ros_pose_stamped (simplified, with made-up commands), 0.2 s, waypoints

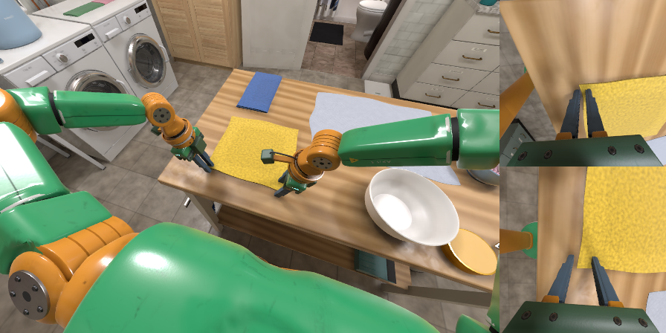R 339 5 16, 10 21 -97, 100 -1 10, 34. L 337 231 15, 10 -22 -97, 100 1 10, 10. Camera 114 23 464, 50 17 -85, 32 -95 0
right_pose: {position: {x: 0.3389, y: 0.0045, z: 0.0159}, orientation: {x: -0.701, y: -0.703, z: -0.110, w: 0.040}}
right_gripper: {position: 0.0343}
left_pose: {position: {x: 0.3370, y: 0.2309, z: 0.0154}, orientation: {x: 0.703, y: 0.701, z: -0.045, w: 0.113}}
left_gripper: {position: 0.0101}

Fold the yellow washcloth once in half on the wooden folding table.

right_pose: {position: {x: 0.3400, y: 0.0035, z: 0.0120}, orientation: {x: -0.701, y: -0.703, z: -0.108, w: 0.038}}
right_gripper: {position: 0.0000}
left_pose: {position: {x: 0.3397, y: 0.2314, z: 0.0123}, orientation: {x: 0.703, y: 0.701, z: -0.044, w: 0.113}}
left_gripper: {position: 0.0000}
